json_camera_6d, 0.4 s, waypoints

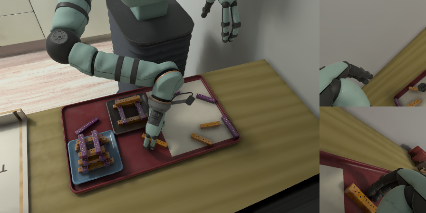R -16 103 706, -5 60 80, -41 72 -56, 34, tips 13 16 105, 18 62 105, 3 63 105. L 130 -189 536, -5 59 80, -42 -74 52, 81, tips 13 10 103, 18 -89 104, 3 -89 105. Camera 1497, 5 -59 -80
{"right": {"position": [-0.016, 0.103, 0.706], "rotation": [0.911, 0.354, -0.212, -0.410, 0.721, -0.558], "gripper": 0.034, "thumb": [0.013, 0.016, 0.105], "index": [0.018, 0.062, 0.105], "middle": [0.003, 0.063, 0.105]}, "left": {"position": [0.130, -0.189, 0.536], "rotation": [-0.908, 0.311, -0.281, -0.416, -0.743, 0.524], "gripper": 0.081, "thumb": [0.013, 0.010, 0.103], "index": [0.018, -0.089, 0.104], "middle": [0.003, -0.089, 0.105]}}

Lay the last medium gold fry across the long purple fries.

{"right": {"position": [-0.016, 0.103, 0.706], "rotation": [0.911, 0.354, -0.212, -0.410, 0.721, -0.559], "gripper": 0.011, "thumb": [0.013, 0.030, 0.105], "index": [0.018, 0.050, 0.105], "middle": [0.003, 0.050, 0.105]}, "left": {"position": [0.129, -0.189, 0.536], "rotation": [-0.908, 0.310, -0.282, -0.416, -0.743, 0.525], "gripper": 0.081, "thumb": [0.013, 0.010, 0.103], "index": [0.018, -0.089, 0.104], "middle": [0.003, -0.089, 0.105]}}
